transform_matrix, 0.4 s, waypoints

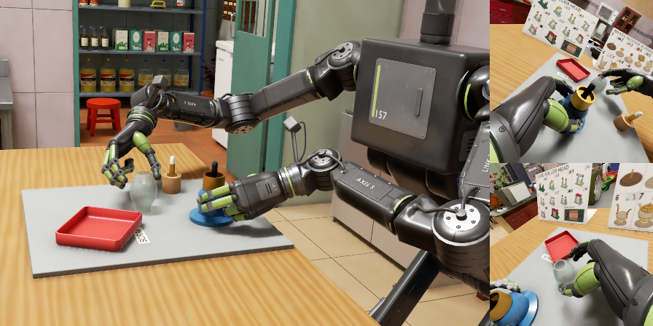R 591 -205 75, -7 76 -65, 100 8 -2, 60, tips 15 9 124, 24 84 125, 6 85 125, -10 39 65, -22 39 59. L 477 -88 53, 30 -82 -50, -94 -34 0, 53, tips 15 -13 125, 24 -82 126, 6 -80 125, -10 -42 56, -22 -42 51. Base. Camera 1033 852 459, -52 -80 -29, -85 53 7
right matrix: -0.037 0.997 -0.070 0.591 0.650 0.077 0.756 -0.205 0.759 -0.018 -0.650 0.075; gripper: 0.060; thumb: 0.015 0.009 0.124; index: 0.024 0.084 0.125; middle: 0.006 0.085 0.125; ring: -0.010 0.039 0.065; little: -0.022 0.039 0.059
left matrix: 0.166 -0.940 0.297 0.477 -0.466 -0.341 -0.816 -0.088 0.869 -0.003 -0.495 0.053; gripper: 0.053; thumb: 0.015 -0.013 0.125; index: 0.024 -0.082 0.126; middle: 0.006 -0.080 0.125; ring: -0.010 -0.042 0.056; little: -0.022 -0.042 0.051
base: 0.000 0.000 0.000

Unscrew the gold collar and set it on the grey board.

right matrix: 0.252 0.958 0.134 0.579 0.673 -0.273 0.688 -0.206 0.696 -0.083 -0.714 0.113; middle: 0.006 0.084 0.125; ring: -0.010 0.040 0.066; little: -0.021 0.039 0.059
left matrix: 0.169 -0.940 0.296 0.477 -0.465 -0.341 -0.817 -0.088 0.869 0.000 -0.495 0.053; gripper: 0.038; thumb: 0.018 -0.040 0.119; index: 0.023 -0.068 0.123; middle: 0.006 -0.067 0.122; ring: -0.011 -0.042 0.057
